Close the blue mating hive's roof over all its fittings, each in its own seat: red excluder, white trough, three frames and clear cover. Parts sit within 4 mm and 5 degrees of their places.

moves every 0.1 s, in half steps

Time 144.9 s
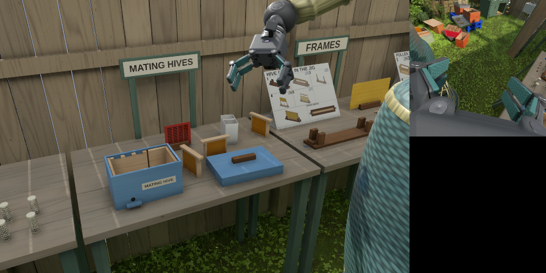C526 R528558433463557427414510551112e663484474

hold
R500496500
R500484500e500484500
R500470500e500468500
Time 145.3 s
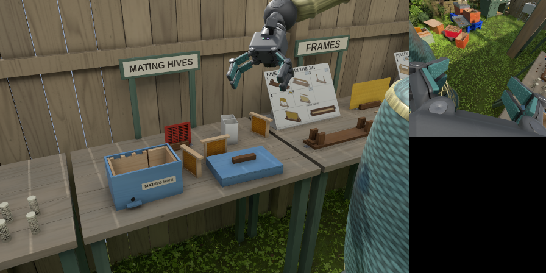C526 R528555433463557427414510551112e663483474

R500458498e500458500
R500450498e502456496
R500450500e502456496
R500456500e500458498
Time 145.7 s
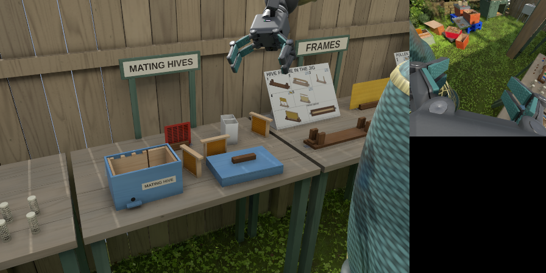C526 R529545433463557427414510551112e664473473

R498460500e498460500
R498462500e498460502
R500460500e500460502
R500460500e500458500
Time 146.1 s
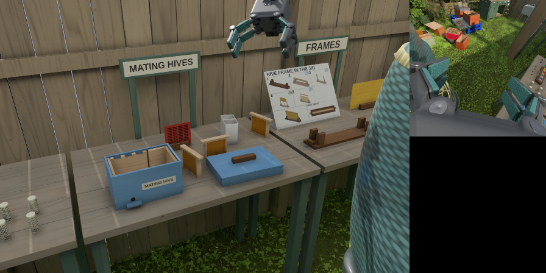C526 R528536433463557427414510551112e663464473

R500460500e500460500
R500460498e500460500
R500466500e498462504
R500480500e496470506
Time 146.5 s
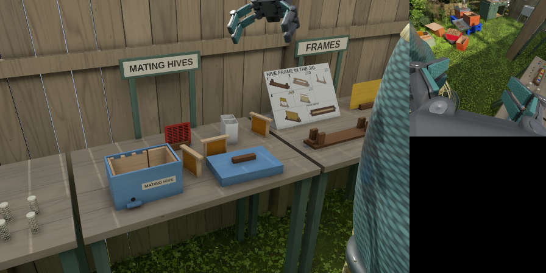C526 R528528433463557427414510551112e663455473

hold
hold
hold
hold
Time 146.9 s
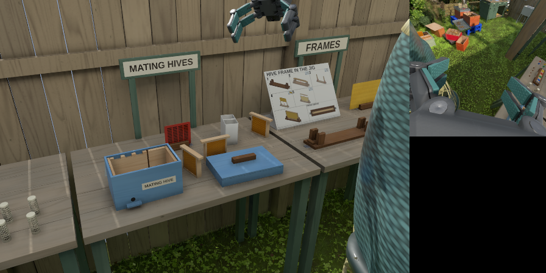C526 R528528433463557427414510551112e663454474

hold
B500500502
B501500510
B503500523
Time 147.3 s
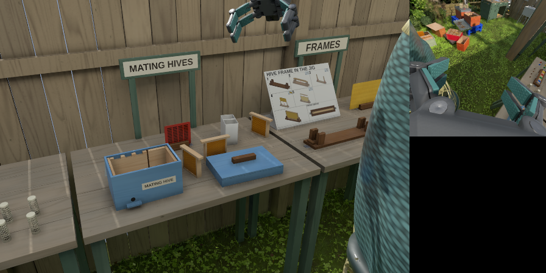C526 R527528432464557426413509549112e662454475

B506500537
R494500500 B507500548
B508500558
B510501566
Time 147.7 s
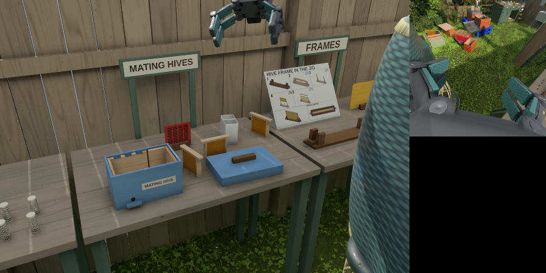C526 R517528420476557422407510535112e646454482

R500500496 B511501572
B511501574
B510501574
B510501571
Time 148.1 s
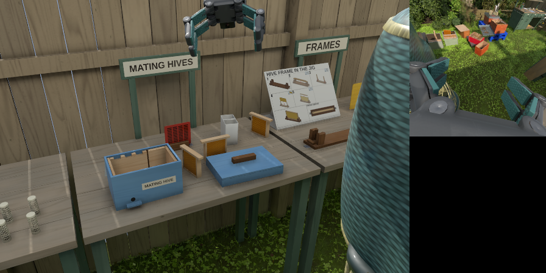C526 R506528401495557418401510513112e618454490

B510501566
B509501559
B507500550
B506500538
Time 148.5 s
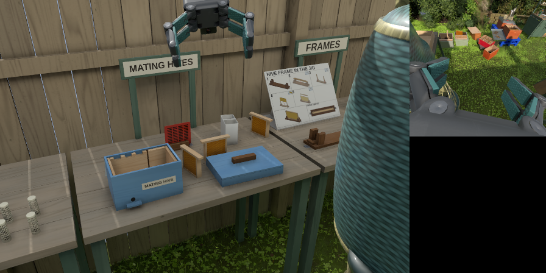C526 R501528385508557419401510497112e595454492

R502498500 B504500525
B502500512
R502498502
hold
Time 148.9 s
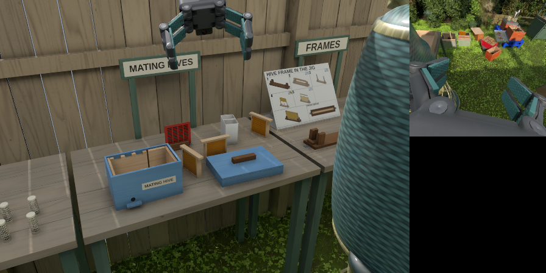C526 R501528382511557419401510493112e589454492

R502500500
hold
hold
hold
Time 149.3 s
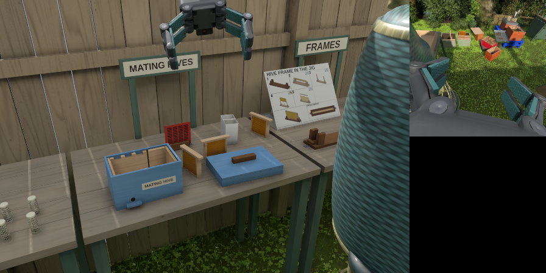C526 R501528382511557419401510494112e589454492

hold
R498512522500500500460
R494526550500502500460
R491538574500506500460
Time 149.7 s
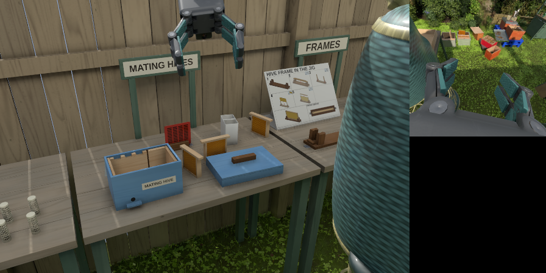C526 R500532389510557419401510495077e590455495

R491546590502510500460
R491548594502514500500
R489548592502518500500
R487550594504518500500e530520544
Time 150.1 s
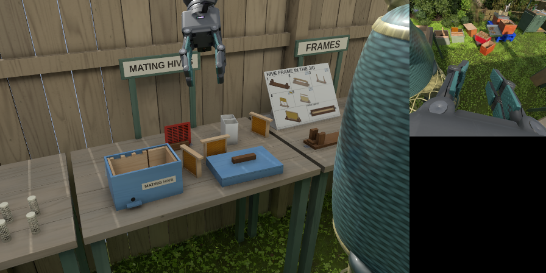C526 R498542410500558419401510506049e595460504

R487550596504518502500
R489550596504518502500
R489550594504520500500
R489550592504520500500
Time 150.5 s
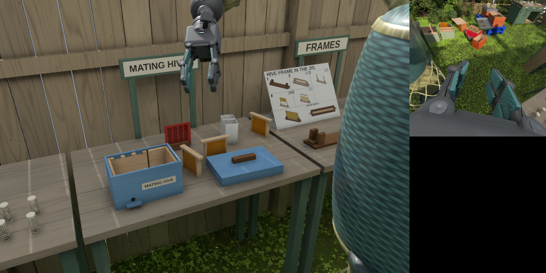C526 R495553431489560421403509521049e602465514

R489550592504518500500
R487550594504518500500
R487550594502520500500e522528534
R489548594502520500500e524530536
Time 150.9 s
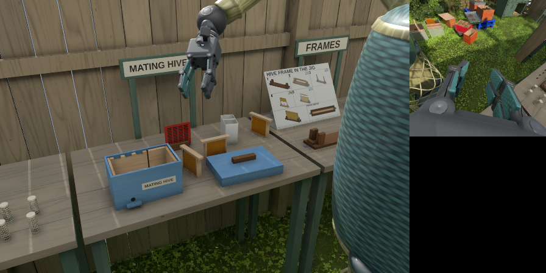C526 R492564452477560424406508534049e607470521

R489548596504518500500e520528530
R489550594504518500500
R487550592504520500500
R487550594504520502500
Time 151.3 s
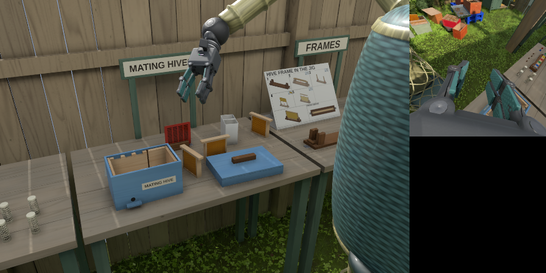C526 R490575473467562429412507547049e611477528

R489550594504518502500
R489550596504520500500
R489550594502520500500
R487550594502520500500e510538528
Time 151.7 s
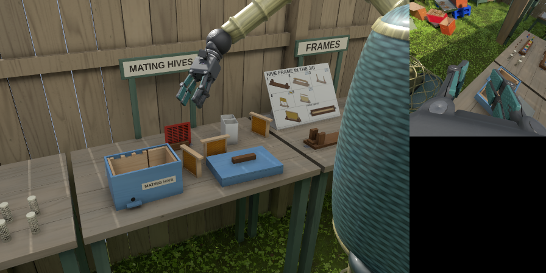C526 R488586494457563435420506559049e613484533

R487548594504518500500e508538526
R489550596504518500500e506536524
R489550594504520500500
R489550594504520500500
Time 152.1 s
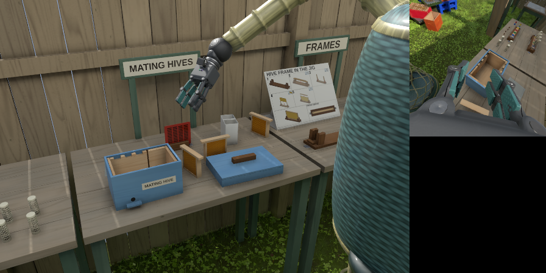C526 R485597515448564443429505570049e614492539

R489550594502520502500
R489550596502520502500
R489550596504520500500
R489548594504520500500
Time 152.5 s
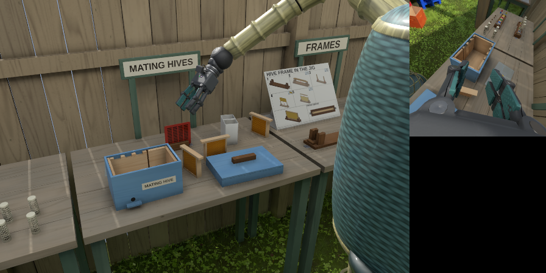C526 R483608537440565452440503580049e614501543

R487548592504520500500
R489550594502520500500
R489550596502520502500e496554518
R489550596504518502500e494556518
